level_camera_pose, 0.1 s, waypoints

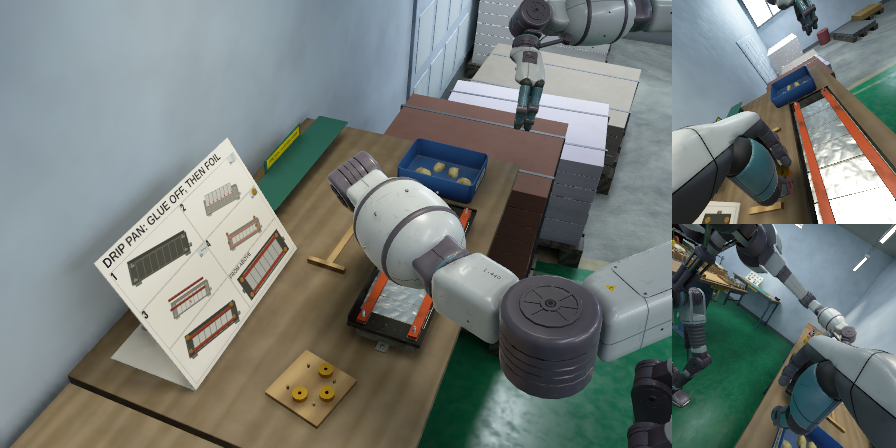R 453 773 1334, -6 96 -28, -22 -28 -93, 35, tips 21 31 153, 29 85 155, 6 86 155. L 78 857 995, 0 100 0, -19 0 -98, 17, tips 21 -39 153, 30 -75 155, 5 -76 154. Base. Camera 962, 0 64 77, 100 0 0
R613693583494596472478472407035t500500500i500500500m500500500 L519714499500600500481500402017t500500500i500500500m500500500 B500500500

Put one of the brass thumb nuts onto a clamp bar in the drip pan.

R613693583494596473477472407034t500501500 L525714510500600500467500406003t502484495i499511497m500504499
